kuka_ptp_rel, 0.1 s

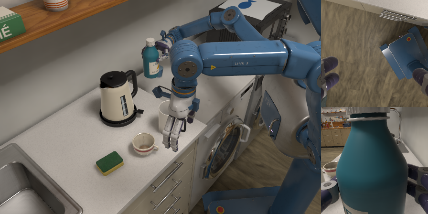R joints 141 67 67 39 -74 -28, 596 -481 260, 63 77 -10, 78 -63 0, 71, tips 0 -45 145, 12 43 146, -12 42 147. L joints 163 -3 71 3 -90 56, 541 199 438, 0 -1 -100, -57 -82 1, 96, tips 0 59 146, 12 -54 147, -12 -54 147. Torso joints 734. Camera 633 733 1015, -5 -74 -67, -100 7 -1

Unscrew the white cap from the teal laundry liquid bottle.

R: PTP_REL {A1 4.55, A2 1.29, A3 4.03, A4 -4.44, A5 1.29, A6 2.38}
R: GRIP(56.0)
L: PTP_REL {A1 0.18, A2 -0.54, A3 -0.41, A4 0.69, A5 -0.61, A6 -9.76}
L: GRIP(81.5)
L: SET_thumb({thumb_x 0.0, thumb_y -2.9, thumb_z 0.0})
L: SET_index({index_x 0.0, index_y 3.8, index_z 0.0})
L: SET_middle({middle_x 0.0, middle_y 3.8, middle_z 0.0})
